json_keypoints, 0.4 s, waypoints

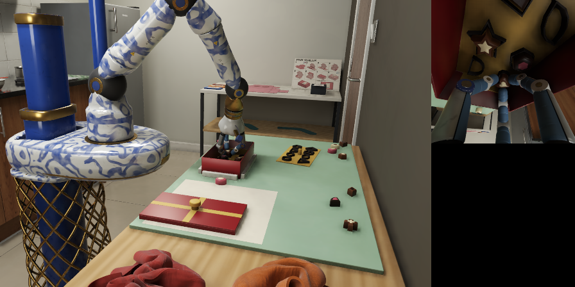R 383 239 39, -16 31 -94, -99 -3 16, 21, tips 0 -18 147, 15 10 146, -16 9 146. Base. Camera 672 -929 424, -27 92 -29, 96 28 2
{"arm": {"points": [402.0, 201.6, 151.4, 402.8, 239.6, 35.8, 362.4, 238.4, 42.4], "thumb": [0.0, -18.2, 146.8], "index": [15.4, 10.0, 146.2], "middle": [-16.4, 9.2, 146.3]}, "base": [0.0, 0.0, 0.000]}

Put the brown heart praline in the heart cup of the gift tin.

{"arm": {"points": [401.9, 201.6, 155.4, 404.8, 239.7, 39.5, 360.4, 238.3, 46.7], "thumb": [0.0, -18.9, 146.8], "index": [16.3, 10.3, 146.2], "middle": [-19.0, 10.7, 146.2]}, "base": [0.0, -0.2, -0.001]}
